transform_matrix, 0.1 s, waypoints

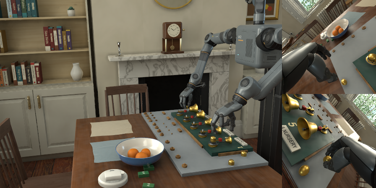R 394 -310 60, 1 0 -100, 90 43 0, 19, tips 18 29 123, 25 63 124, 6 64 125, -13 40 59. L 474 476 182, 0 0 -100, -100 -3 0, 63, tips 17 -7 124, 27 -86 125, 6 -87 125, -13 -40 67. Base. Camera 1011 1602 654, -14 -96 -24, -99 15 -3
right matrix: -0.431 0.902 0.006 0.394 0.902 0.431 -0.003 -0.310 -0.006 0.004 -1.000 0.060; gripper: 0.019; thumb: 0.018 0.029 0.123; index: 0.025 0.063 0.124; middle: 0.006 0.064 0.125; ring: -0.013 0.040 0.059
left matrix: 0.029 -1.000 0.003 0.474 -1.000 -0.029 0.002 0.476 -0.002 -0.003 -1.000 0.182; gripper: 0.063; thumb: 0.017 -0.007 0.124; index: 0.027 -0.086 0.125; middle: 0.006 -0.087 0.125; ring: -0.013 -0.040 0.067
base: 0.000 0.000 0.000

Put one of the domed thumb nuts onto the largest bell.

right matrix: -0.782 0.623 0.001 0.407 0.623 0.782 -0.004 -0.292 -0.003 -0.003 -1.000 0.070; gripper: 0.004; thumb: 0.019 0.048 0.117; index: 0.024 0.055 0.121; middle: 0.006 0.053 0.120; ring: -0.013 0.041 0.058
left matrix: 0.029 -1.000 0.003 0.473 -1.000 -0.029 0.002 0.476 -0.002 -0.003 -1.000 0.182; index: 0.027 -0.087 0.125; middle: 0.006 -0.088 0.125; ring: -0.013 -0.040 0.066
base: 0.000 0.000 0.001
